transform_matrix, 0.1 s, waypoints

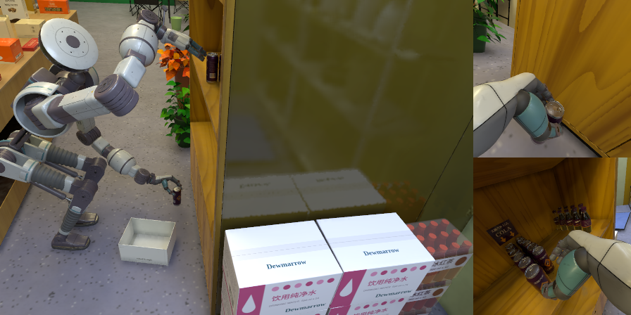R 781 -8 1203, 63 47 -62, 59 -81 -2, 61, tips 21 17 153, 30 99 154, 5 100 155. L 638 189 193, 66 -41 -63, -53 -85 -1, 50, tips 21 -23 153, 30 -92 154, 6 -94 155. Base. Camera 804 -1531 1657, 11 82 -56, 99 -8 7
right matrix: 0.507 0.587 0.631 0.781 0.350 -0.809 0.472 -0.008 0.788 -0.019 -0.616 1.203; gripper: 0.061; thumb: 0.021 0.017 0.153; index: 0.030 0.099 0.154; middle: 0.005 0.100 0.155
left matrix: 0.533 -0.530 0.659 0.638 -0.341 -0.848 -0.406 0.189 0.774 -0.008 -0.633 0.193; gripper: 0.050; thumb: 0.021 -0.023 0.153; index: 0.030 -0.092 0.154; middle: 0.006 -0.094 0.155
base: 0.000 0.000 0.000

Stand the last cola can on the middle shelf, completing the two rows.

right matrix: 0.465 0.736 0.492 0.730 0.466 -0.676 0.572 -0.020 0.753 -0.037 -0.657 1.212; gripper: 0.062
left matrix: 0.462 -0.731 0.503 0.600 -0.494 -0.683 -0.539 0.150 0.737 0.000 -0.676 0.216; gripper: 0.035; thumb: 0.024 -0.053 0.146; index: 0.029 -0.073 0.150; middle: 0.007 -0.082 0.151
